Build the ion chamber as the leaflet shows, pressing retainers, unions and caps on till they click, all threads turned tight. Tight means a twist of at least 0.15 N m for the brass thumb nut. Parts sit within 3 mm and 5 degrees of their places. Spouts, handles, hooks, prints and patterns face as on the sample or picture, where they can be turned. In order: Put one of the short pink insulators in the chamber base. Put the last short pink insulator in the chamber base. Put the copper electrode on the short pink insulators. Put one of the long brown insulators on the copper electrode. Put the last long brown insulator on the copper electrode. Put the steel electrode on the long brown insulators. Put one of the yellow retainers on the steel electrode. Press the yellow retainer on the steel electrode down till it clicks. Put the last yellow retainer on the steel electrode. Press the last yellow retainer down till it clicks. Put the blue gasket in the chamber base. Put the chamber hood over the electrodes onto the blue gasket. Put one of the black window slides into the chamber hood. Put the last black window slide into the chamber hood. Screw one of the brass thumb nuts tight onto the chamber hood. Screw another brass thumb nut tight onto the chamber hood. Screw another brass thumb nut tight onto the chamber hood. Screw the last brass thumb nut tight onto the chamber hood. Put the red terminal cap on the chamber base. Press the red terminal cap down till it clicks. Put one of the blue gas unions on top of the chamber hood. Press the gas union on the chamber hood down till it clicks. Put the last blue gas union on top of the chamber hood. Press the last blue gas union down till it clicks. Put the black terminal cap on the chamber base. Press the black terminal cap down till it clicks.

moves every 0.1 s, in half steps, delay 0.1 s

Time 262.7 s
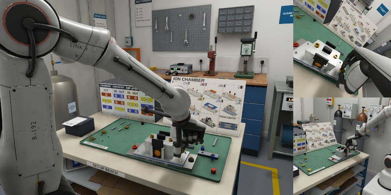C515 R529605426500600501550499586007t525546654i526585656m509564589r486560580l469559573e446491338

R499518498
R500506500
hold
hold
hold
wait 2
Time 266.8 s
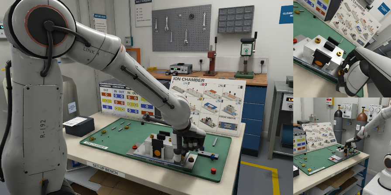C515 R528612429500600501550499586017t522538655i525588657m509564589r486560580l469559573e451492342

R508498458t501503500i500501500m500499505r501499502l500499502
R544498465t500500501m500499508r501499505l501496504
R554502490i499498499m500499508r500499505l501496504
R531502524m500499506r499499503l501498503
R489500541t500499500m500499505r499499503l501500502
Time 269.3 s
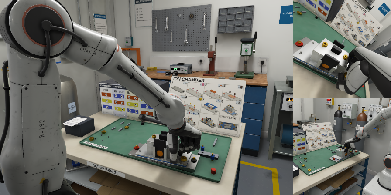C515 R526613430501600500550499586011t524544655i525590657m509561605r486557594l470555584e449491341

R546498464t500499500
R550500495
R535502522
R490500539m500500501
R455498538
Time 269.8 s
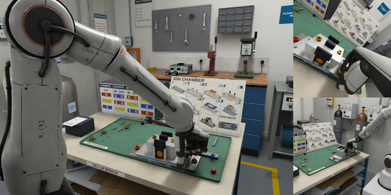C515 R532613426500600501550499587014t524540655i525590657m509562605r486557594l470555584e452492342

R450500510t501506499
R470500474t501503499
R510498455t500501500
R543498463
R549500497t500499500
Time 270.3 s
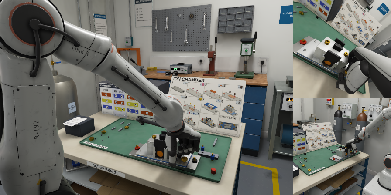C515 R526613425501600501551499586009t524545654i525590657m509561605r486557594l470555584e448491339

R533502523
R490500539
R457496537
R451498507t501507499
R469500472
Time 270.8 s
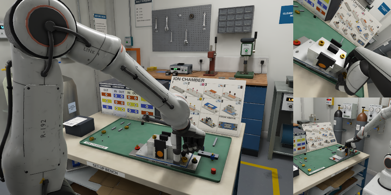C515 R528613430500600501550499586012t524542655i525590657m509561606r486557594l470555584e451492342

R508500458
R541500463t500499500
R548500495
R532500526
R490500539
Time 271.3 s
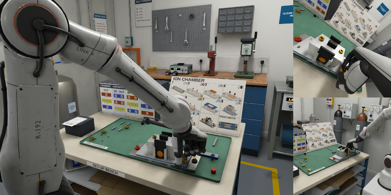C515 R531613424501600501550499587011t524544655i524591657m509561606r486557594l470555584e451492341

R456498535
R451500507t501507499
R470500474
R508498458
R539498462t500499500
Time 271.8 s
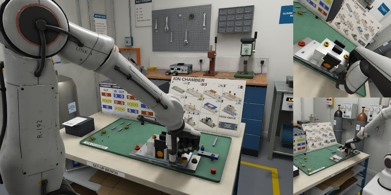C515 R525613428501600501551499586010t524544655i525590657m509561606r486557594l470555584e448491340

R529498492t500499500
R501502519
R489500520
hold
hold
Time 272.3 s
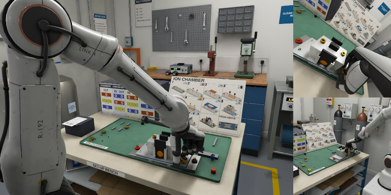C515 R528613427500600500550499587010t524544655i525590657m509561606r486557594l470555584e450491341

R500500500
R504500500
R520500501
R532500504
R501500517
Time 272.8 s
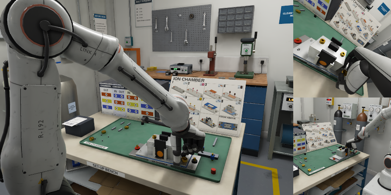C515 R530613427501600501550499586010t525544655i525590657m509561606r486557594l470555584e451492342

R463498526t497504499
R455500506t498506499
R471500473
R508500458t501501500
R540500462t501499500
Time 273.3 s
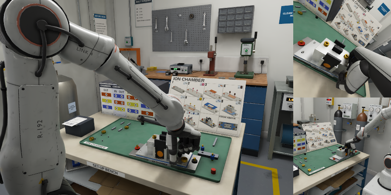C515 R525613428501600501551499586010t524545655i525590657m509561606r486557594l470555584e448491340

R543500493
R524500522
R490500532500500500500
R464498528
R462498507t500505499
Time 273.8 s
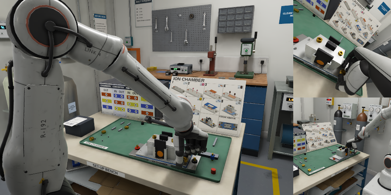C515 R531613427500600501550499587014t524540656i525590657m509561606r486557594l470555584e452492343

R480498482t500502500
R509498470
R535500475
R537500495
R520500518
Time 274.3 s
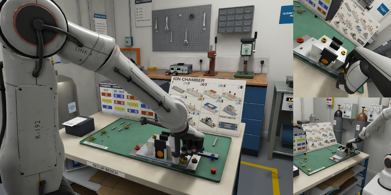C515 R529613425501600501550499586010t524544655i525590657m509561606r486557594l470555584e450491341

R487500527
R465498525t500503499
R466498506
R480498482
R509500470
